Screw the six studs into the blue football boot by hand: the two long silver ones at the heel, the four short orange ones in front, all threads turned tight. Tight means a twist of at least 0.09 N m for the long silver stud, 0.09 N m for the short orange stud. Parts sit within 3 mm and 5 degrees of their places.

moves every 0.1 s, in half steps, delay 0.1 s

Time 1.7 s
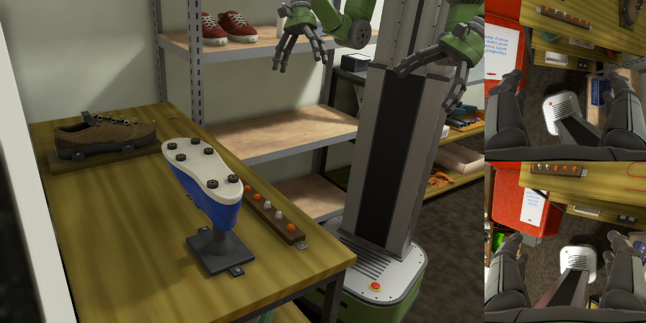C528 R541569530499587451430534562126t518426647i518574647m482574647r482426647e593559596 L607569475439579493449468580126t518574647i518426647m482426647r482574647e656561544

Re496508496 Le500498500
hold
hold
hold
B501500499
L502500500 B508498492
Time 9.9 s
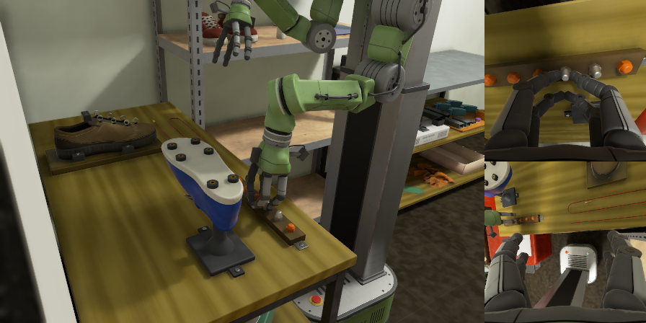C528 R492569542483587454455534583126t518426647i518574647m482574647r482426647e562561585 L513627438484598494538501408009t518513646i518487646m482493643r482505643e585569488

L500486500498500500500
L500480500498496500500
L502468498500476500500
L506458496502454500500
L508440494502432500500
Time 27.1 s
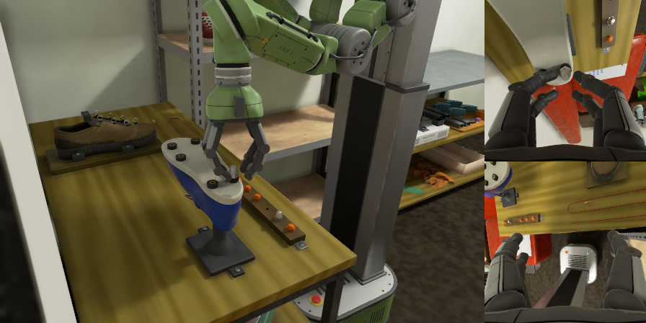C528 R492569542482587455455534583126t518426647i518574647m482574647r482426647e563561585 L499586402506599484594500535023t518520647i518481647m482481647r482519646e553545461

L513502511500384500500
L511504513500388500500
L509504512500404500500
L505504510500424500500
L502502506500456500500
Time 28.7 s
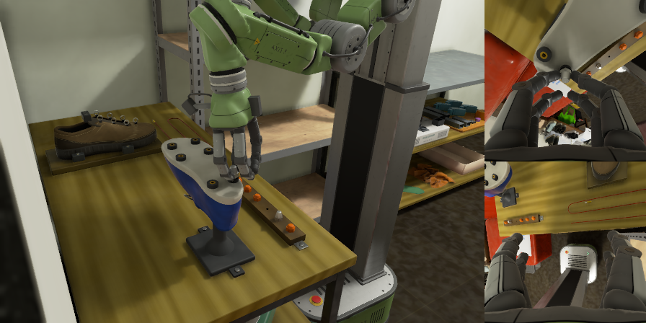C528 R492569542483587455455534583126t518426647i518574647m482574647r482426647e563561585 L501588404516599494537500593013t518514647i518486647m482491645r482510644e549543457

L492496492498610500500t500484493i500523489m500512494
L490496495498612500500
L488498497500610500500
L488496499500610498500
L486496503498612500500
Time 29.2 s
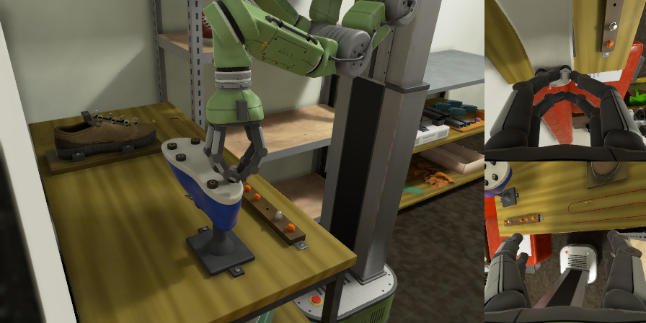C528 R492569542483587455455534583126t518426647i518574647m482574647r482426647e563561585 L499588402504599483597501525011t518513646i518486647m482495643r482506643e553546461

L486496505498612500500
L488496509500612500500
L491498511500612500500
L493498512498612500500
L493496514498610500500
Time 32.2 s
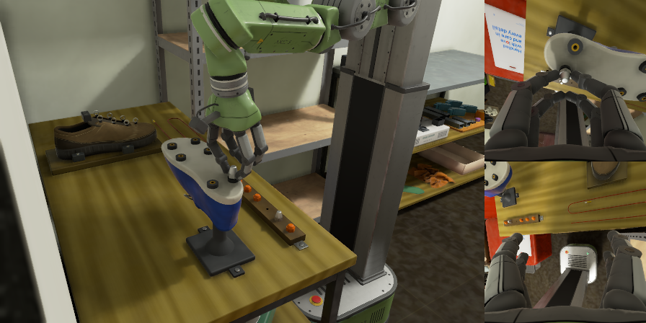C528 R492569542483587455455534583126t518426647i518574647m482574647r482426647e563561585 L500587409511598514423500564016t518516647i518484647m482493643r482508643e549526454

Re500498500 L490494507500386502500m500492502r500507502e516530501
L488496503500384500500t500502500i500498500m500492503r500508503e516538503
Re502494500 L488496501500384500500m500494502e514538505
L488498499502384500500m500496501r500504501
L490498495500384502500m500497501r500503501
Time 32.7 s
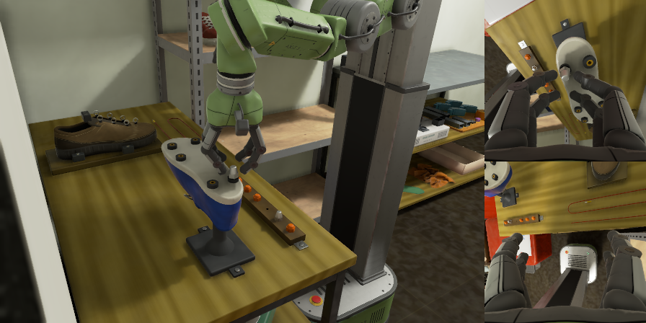C528 R492569542483587455455534583126t518426647i518574647m482574647r482426647e563560585 L496586410494599516406500465023t518519647i518480647m482483646r482517646e554535455

L490500493500384502500
L494498492502382502500
L495498490502382500500
L497498488500384500500
L499500488500384500500
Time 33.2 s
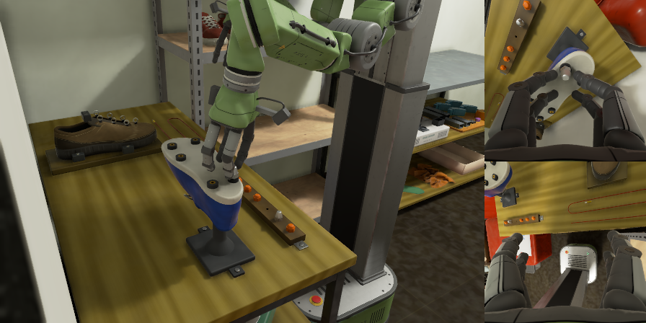C528 R492569542483587455455534583126t518426647i518574647m482574647r482426647e563560585 L494586407483598505473500404023t518519647i518480647m482481647r482519647e557542458

L503500488500384502500
L507498488500384502500
L511498489502384502500
L512498491502384502500
L514500495502382500500
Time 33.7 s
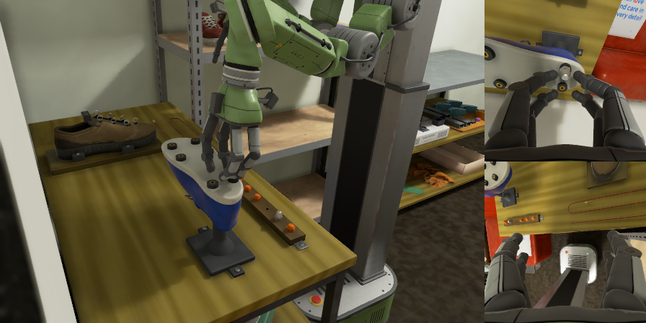C528 R492569542482587455455534583126t518426647i518574647m482574647r482426647e563560585 L495586403487598488569500428023t518519647i518480647m482481647r482519647e557547461

L514498497500382500500
L514498501500384500500
L516498503500384500500
L516498505500384500500
L514500507500384502500
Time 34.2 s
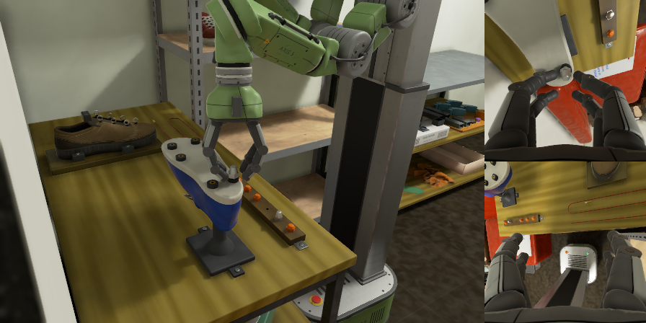C528 R492569542482587455455534583126t518426647i518574647m482574647r482426647e563560585 L499586402504598483597500524023t518519647i518480647m482481647r482519647e553546461

L513504511500384502500
L511504511502388500500
L507504512502404500500
L505502510500424500500
L504502508500456500500
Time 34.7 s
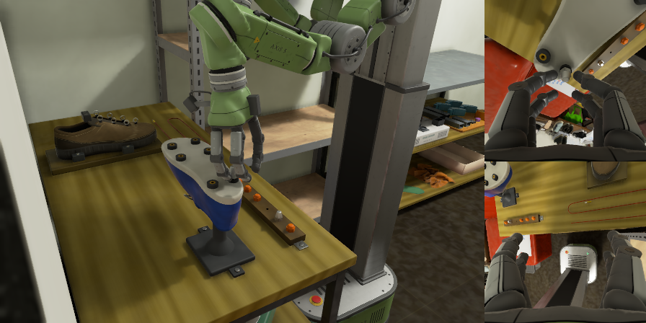C528 R492569542482587454455534583126t518426647i518574647m482574647r482426647e563560585 L501587404516599494533500594023t518519647i518480647m482481647r482519647e548543457

hold
hold
hold
Lt500494500i500506500m500505500r500495500
L502500500500504500500
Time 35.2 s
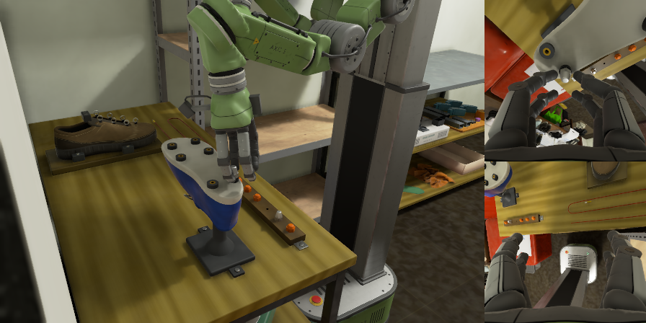C528 R492569542482587454455534583126t518426647i518574647m482574647r482426647e563560585 L502588405517599498514500599023t518519647i518481647m482481647r482519647e548543456

L502500500500510500500t500494500i500506500m500505500r500495500
L502498500498516500500t500498499i500502499m500502499r500498499
L500498498498532500500t500493497i500510496m500508497r500492497
L500498496500552500500t500488494i500518492m500515493r500485493
L496498492500578500500t500485493i500522489m500518491r500482491
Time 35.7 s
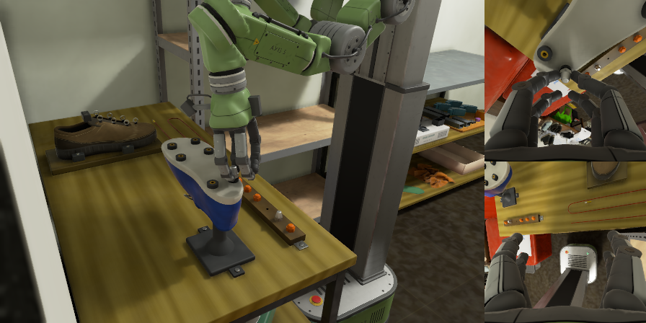C528 R492569542483587455455534583126t518426647i518574647m482574647r482426647e563560585 L502588404516598494532500595013t518514647i518486647m482490645r482510645e548543457

L493498490500600500500i500521490m500513494r500487494
L492496492500610500500t500484494i500521491m500512495r500488495
L490496495498612500500
L488496497498612500500i500522490
L488498499500612500500
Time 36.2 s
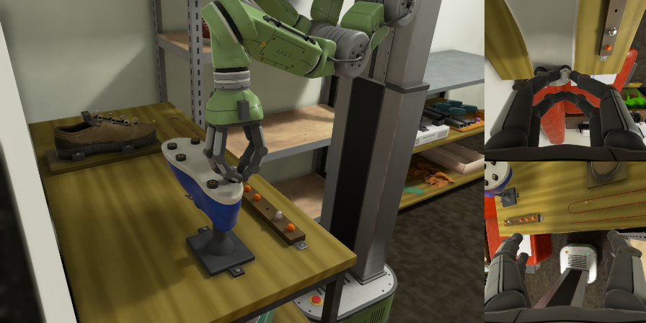C528 R492569542483587455455534583126t518426647i518574647m482574647r482426647e563560585 L499588402506598483594500533011t518513647i518486647m482494643r482506643e552546460

L486498503500612500500
L486498505498612500500
L488498509498612500500
L491498511500612500500
L493498512500612500500t500485493i500521491m500511495r500489495
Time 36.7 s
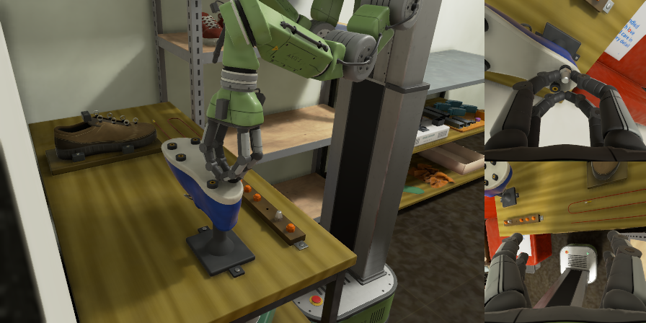C528 R492569542482587455455534583126t518426647i518574647m482574647r482426647e563560585 L495588402489598486578500438011t518513647i518486647m482494643r482506643e556548461

L495498512500612500500
L497498514498612498500
L499498516498612498500
Re498502500 L503498516498612500500e495472486
L505498516500612500500
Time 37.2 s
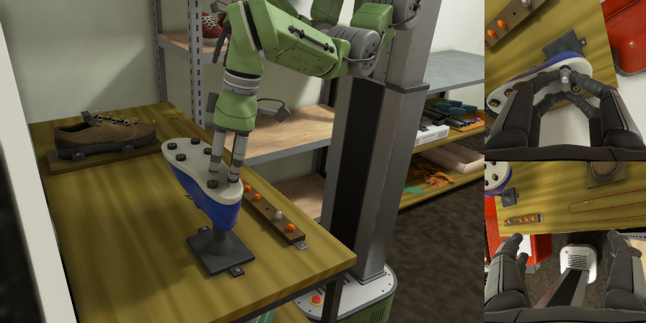C528 R492569542483587455455534583126t518426647i518574647m482574647r482426647e563560585 L493588406483598501490500401011t518513647i518486647m482494643r482506643e557546459

L507498514500612500500
L511498513498614500500
L513498511498614500500
L513498509498612498500
L514498505498612498500
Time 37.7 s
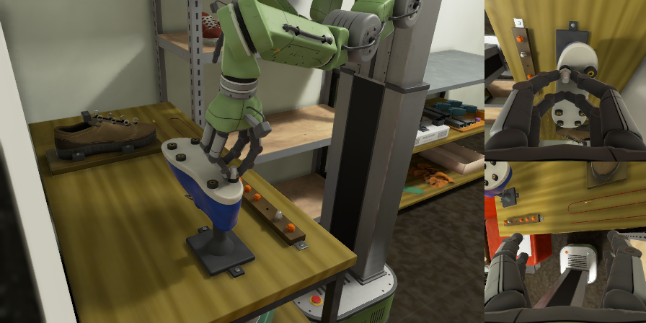C528 R492569542482587455455534583126t518426647i518574647m482574647r482426647e563561585 L496588409492598515411500455011t518513647i518486647m482494643r482506643e555537455

L516498503500614500500
L516498499500614500500
L514498497498610500500
L512498495498600500500
L510498495500582500500
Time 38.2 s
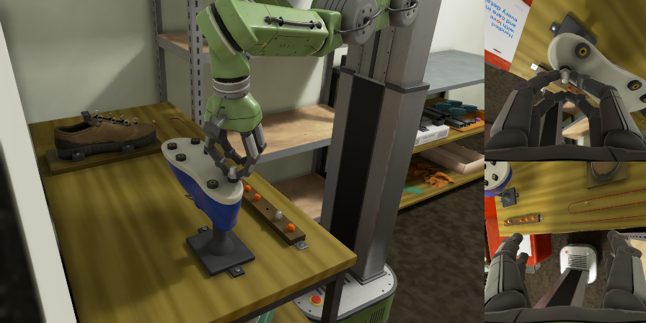C528 R492569542482587455455534583126t518426647i518574647m482574647r482426647e563561585 L500588409508599515413500550011t518513647i518486647m482494643r482506643e550528454

L506498496500550500500
hold
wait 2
Lt500493497i500511496m500506497r500494497
L500496500500496500500t500499500i500501500m500501500r500499500
L500494502500486500500t500501500i500499500m500499500r500501500
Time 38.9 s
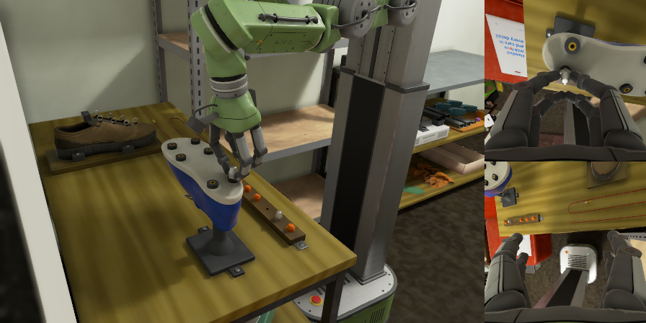C528 R492569542482587454455534583126t518426647i518574647m482574647r482426647e563561585 L501588409512598512432500574012t518513647i518486647m482494643r482506643e549525454

L498494504500472500500t500501500i500498500m500498500r500502500
L494494506500440500500t500501499i500498499
L492492506500410502500t500502500i500498500m500498500r500502500
L490494507500394502500t500505499i500496499m500492501r500508501
L490494507500392500500t500503500i500497500m500491502r500509502
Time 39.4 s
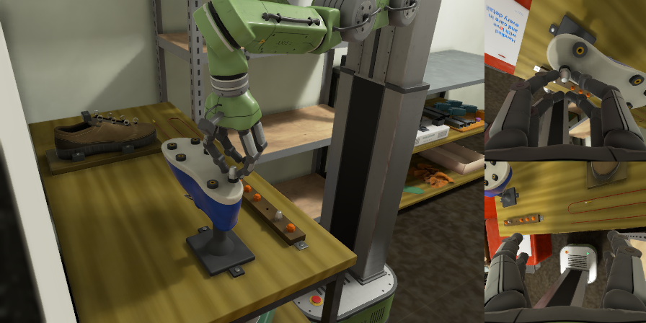C528 R492569542483587455455534583126t518426647i518574647m482574647r482426647e563561585 L499587409507599516409500541018t518516647i518483647m482492644r482508644e550528453

L490496503500390500500i500499500m500492502r500508502
L488498501500390502500m500495502r500505502
L488500497502390502500m500497501r500503501
L490498495502392500500
L494498492502392500500
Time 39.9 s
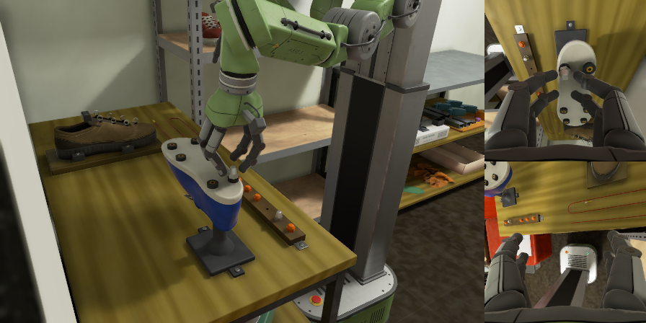C528 R492569542482587455455534583126t518426647i518574647m482574647r482426647e563561585 L495586409490598514415499447023t518519647i518481647m482482646r482518646e554537455

L493498490500392502500m500499500r500501500
L497498490500390502500
L499498490500390500500
L501500490502390500500
L501498488500392502500
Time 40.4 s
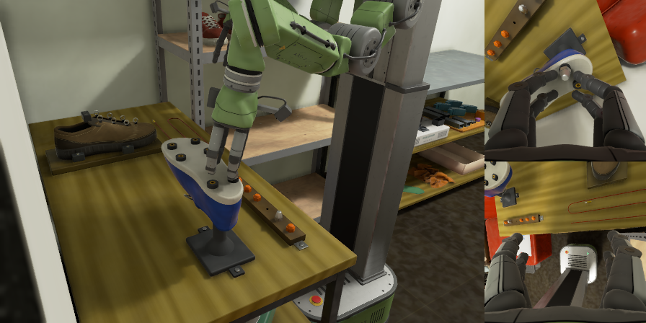C528 R492569542482587455455534583126t518426647i518574647m482574647r482426647e563561585 L494586406482598500496500400023t518519647i518481647m482481646r482519646e557545459

L505498488500390502500
L509498489502392500500
L512498493502390500500
L512498495500390500500
L514500497500390500500
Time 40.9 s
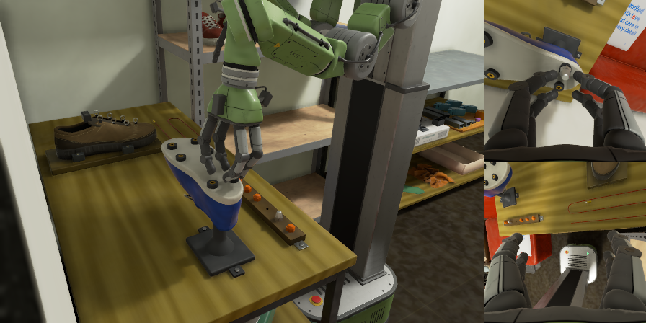C528 R492569542482587455455534583126t518426647i518574647m482574647r482426647e563561585 L496586402491598485586500449023t518519647i518481647m482481646r482519646e555547461

L514498499500392502500
L516500501500392502500
L514498503500392500500
L514500507502392500500
L513500509500392500500
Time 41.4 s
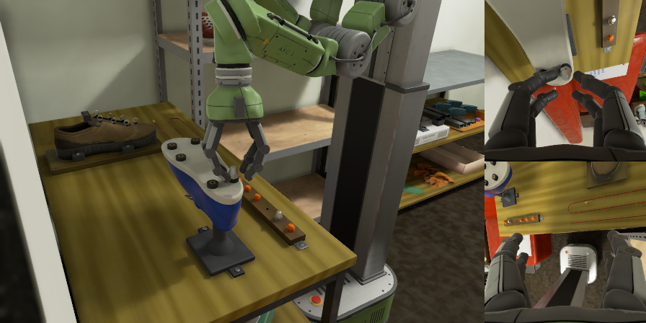C528 R492569542482587455455534583126t518426647i518574647m482574647r482426647e563561585 L499586402507598484591500542023t518519647i518481647m482481646r482519646e551545460

L511502511500392500500
L509504512500394502500
L507504512500408502500
L507504510500428500500
L504500506500460500500
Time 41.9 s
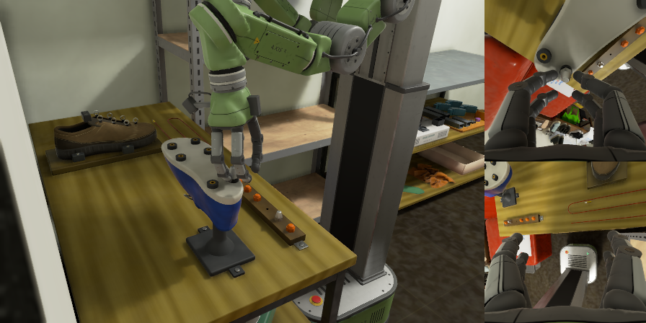C528 R492569542482587455455534583126t518426647i518574647m482574647r482426647e563561585 L501587404516599494530500595023t518519647i518481647m482481646r482519646e549543457

L502498504500486500500
hold
hold
L502498500500502500500t500497500i500503500m500502500r500498500
L502500500500504500500t500494500i500506500m500505500r500495500
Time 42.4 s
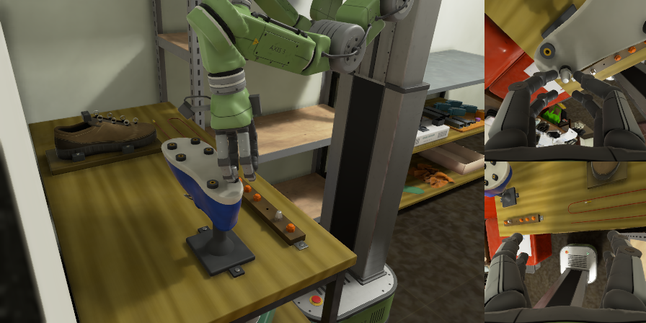C528 R492569542482587455455534583126t518426647i518574647m482574647r482426647e563561585 L502588405517598498512500599022t518519647i518481647m482481646r482519646e548543456

L502500500500508500500
L502498500500516500500t500499500i500506500m500505500r500495500
L500498498500532500500i500501499m500505500r500495500
L500498496500552500500t500495498i500507497m500505498r500496498
L498498494500576500500t500485494i500519492m500515493r500485493
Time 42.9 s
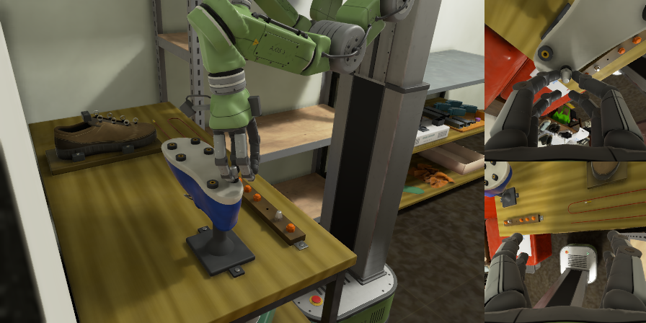C528 R492569542483587455455534583126t518426647i518574647m482574647r482426647e563561585 L501588404517598495530500596015t518516647i518485647m482488647r482513646e548543456

L496498492498598500500t500478490i500529485m500524486r500476486
L492498492498608500500t500477488i500532482m500524486r500476486
L490496495500608500500t500477488i500532482
L488496497500608500500r500479488
L488496499500608500500
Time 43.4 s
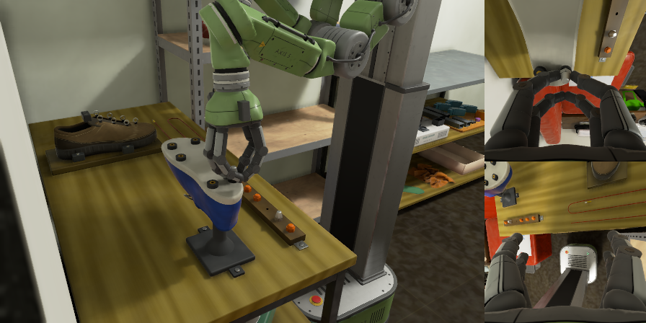C528 R492569542483587455455534583126t518426647i518574647m482574647r482426647e563561585 L499588402506599484593500538011t518513646i518487646m482495642r482505642e552546460

L486496501500610500500
L486496503498610500500
L488496507498608500500
L488496509500608500500
L491496511500608500500
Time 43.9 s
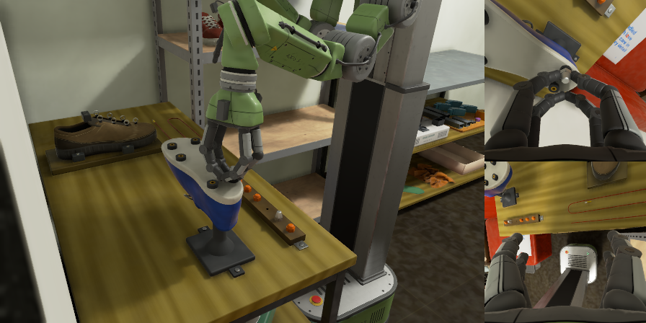C528 R492569542482587455455534583126t518426647i518574647m482574647r482426647e563561585 L495588402490598485583500444011t518513646i518487646m482495642r482505642e556548461

L493496512500608500500
L495496514498610500500
L499496514498610500500
L501496516498610500500
L503498514498610498500
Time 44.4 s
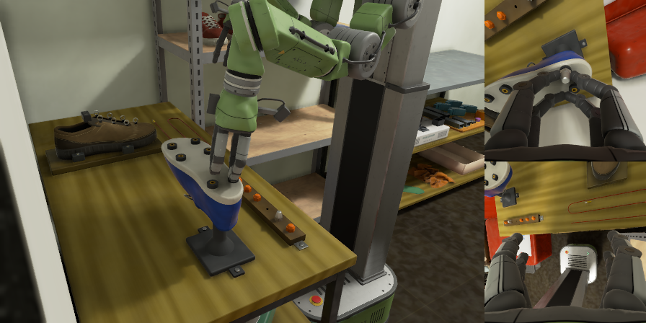C528 R492569542482587455455534583126t518426647i518574647m482574647r482426647e563561585 L493588406482598500500500400011t518513646i518487646m482495642r482505642e557547459

L505496514500608498500
L509496514500608498500
L511498511498610500500
L513498509498610500500
L512496507498610500500
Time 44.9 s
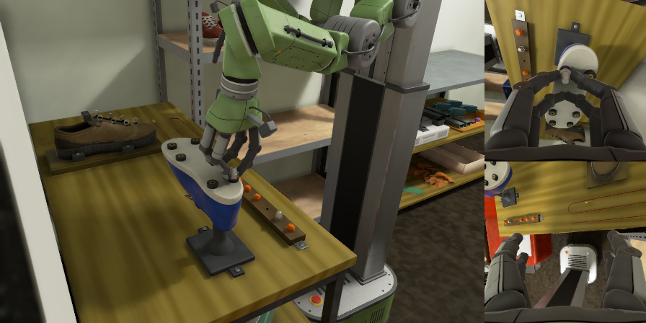C528 R492569542482587455455534583126t518426647i518574647m482574647r482426647e563561585 L495588409490598514417499444010t518513646i518487646m482495642r482505642e555540455

L512496503498606498500
L512496501498588498500
L508498502500562500500
L504498500500534500500
hold
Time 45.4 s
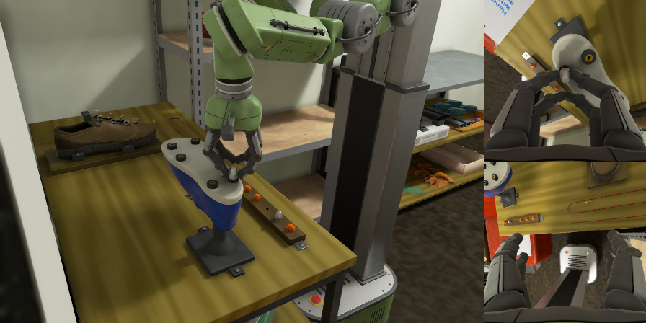C528 R492569542482587454455534583126t518426647i518574647m482574647r482426647e563561585 L498588410502598518401500514012t520513646i518485647m482495642r482505642e552533453

Lt498478489i501534481
Le502488504
hold
Li501533481
Lt499484493i501526487m500516492r500484492
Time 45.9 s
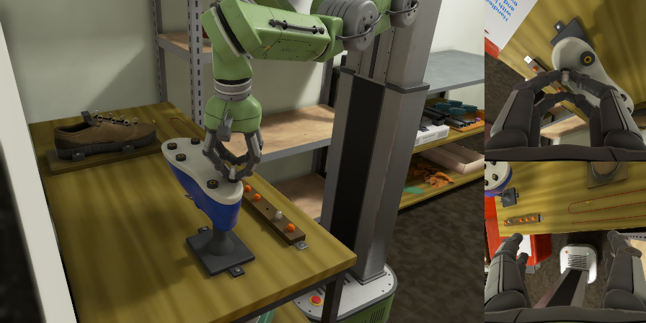C528 R492569542482587455455534583126t518426647i518574647m482574647r482426647e563561585 L498588409503598517402500518010t519512646i518487647m482495642r482505642e551531453

L502496508t500494498i500509497m500506498r500494498
Lt500501500i500499500m500499500r500501500
Li500499500
Lt500501499i500499499m500499499r500501499
Lt500501499i500499499m500498499r500502499
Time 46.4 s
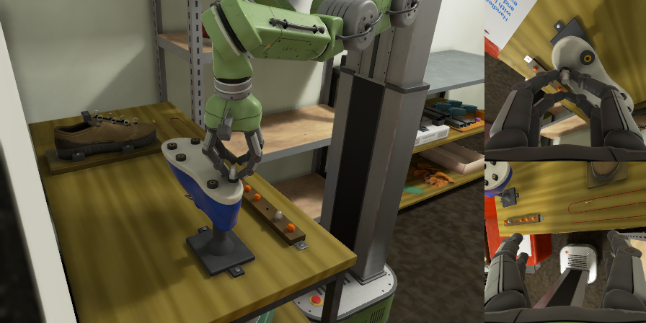C528 R492569542482587455455534583126t518426647i518574647m482574647r482426647e563560585 L498588409503598517402500518015t519515647i518484647m482493643r482507643e551531453

Lt500504500i500496500m500494501r500505501
Lt499505500i500496499m500491502r500508502
Lm500491503r500509503
Lt500501500i500499500m500493503r500507503
Lr500505502
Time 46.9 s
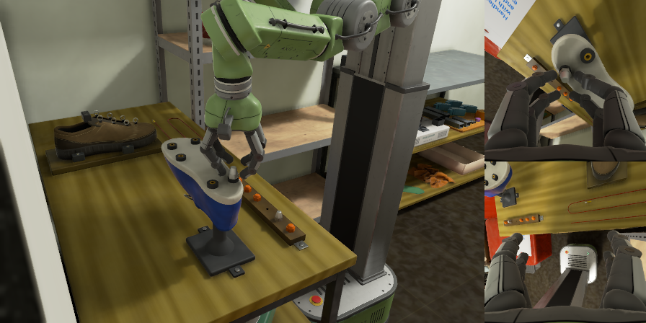C528 R492569542482587455455534583126t518426647i518574647m482574647r482426647e563561585 L498588410503598517401500517025t518520646i518479646m482484645r482516645e551531453

L502494502i500501500m500497501
L502488502i500501500
L504476504
L511462509500496500500
L524450527500474500500
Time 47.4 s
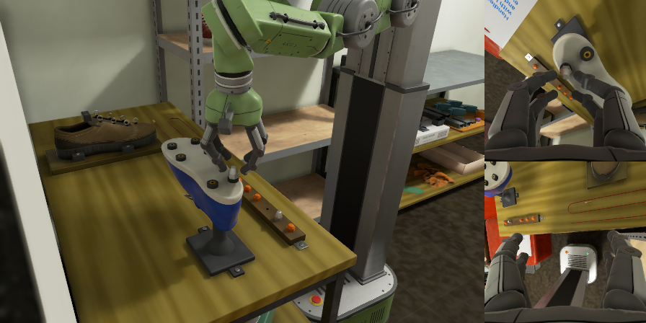C528 R492569542483587455455534583126t518426647i518574647m482574647r482426647e563561585 L499585410503598517401500517024t519520646i518480647m482480647r482519646e551530454

L540450544500446500500
L558466563500418500500
L568488572502398500500
L570516572502390500500
L564542565504388500500
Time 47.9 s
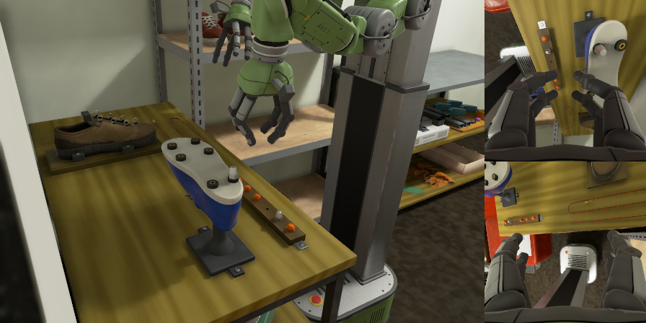C528 R492569542483587455455534583126t518426647i518574647m482574647r482426647e563561585 L511577423491599514411498455024t519520646i518480647m482480647r482519646e565536465

L546576543504388500500
L527602523504388500500
L510614503502388500500r500501500
L502614494502388500500
L501604490502394502500
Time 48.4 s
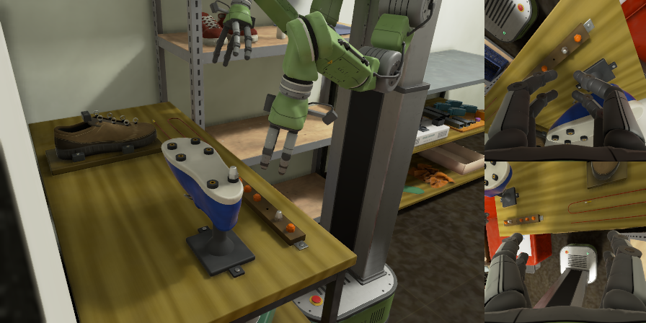C528 R492569542483587455455534583126t518426647i518574647m482574647r482426647e563561585 L519599430482598501489500401024t519520646i518480647m482480647r482520646e580560481

L503588490500406502500
L506566494500430502500
L504544498500458500500
L504522500500480500500
hold
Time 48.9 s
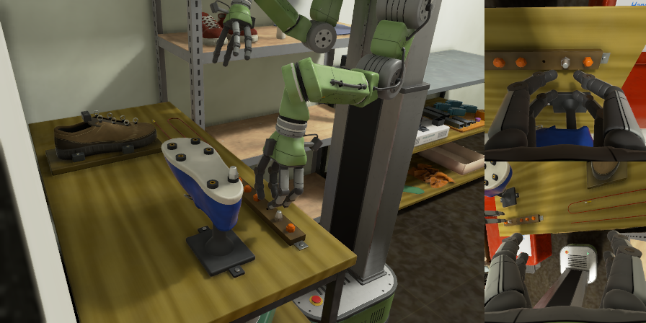C528 R492569542482587454455534583126t518426647i518574647m482574647r482426647e563561585 L519618427485598492550500413024t519520646i518480647m482480647r482520646e584566486

L502500502
hold
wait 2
L502512500i500502500m500501500r500499500
L500524500500498500500t500494498i500510497m500510497r500491497
L500530500t500498500i500502500m500502500r500498500
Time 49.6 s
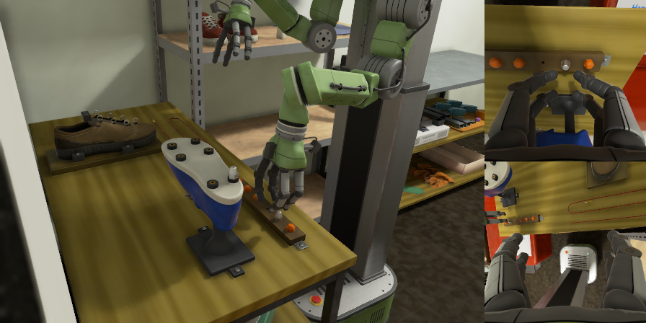C528 R492569542482587454455534583126t518426647i518574647m482574647r482426647e563561585 L519620427485598492551500414022t519519646i518481647m482481646r482520646e584566486

L500528500t500495499i500507498m500507498r500493498
L502524502t500489496i500516494m500516494r500484494
L502516502t500501501i500497501m500497501r500502501
L502508502t500505502
L502508502t500507503i500490504
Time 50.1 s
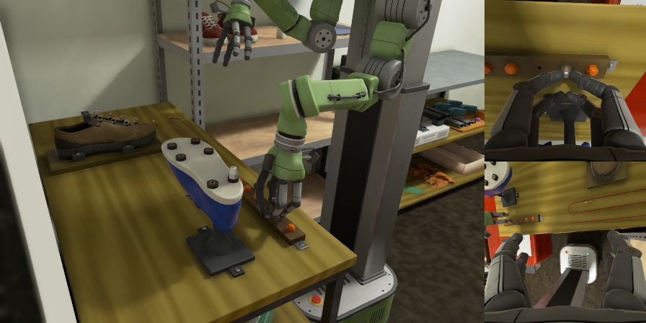C528 R492569542482587454455534583126t518426647i518574647m482574647r482426647e563561585 L519625427485598491551500414010t519514645i518488645m482490644r482510644e584567486

L500504500t500503501i500495501
Li500499500
Lt500499499
L502498502t500499500
Lt500497500i500503500m500502500r500498500
L502500502t500495500i500505500m500504500r500496500
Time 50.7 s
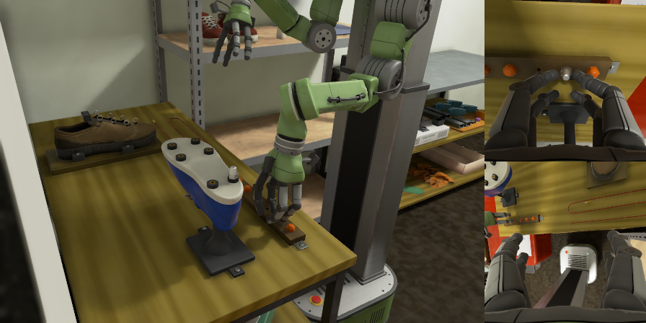C528 R492569542483587455455534583126t518426647i518574647m482574647r482426647e563561585 L519627427485598491551500414019t519517647i518482647m482482646r482517646e584567486

Lt500495500i500505500m500505500
L502502502t500495500i500505500m500505500r500496500
Lt500499500i500503499m500502500r500499500
L502502502t500495497i500509496m500506497r500494497
Lt500491496i500514494m500511495r500488495
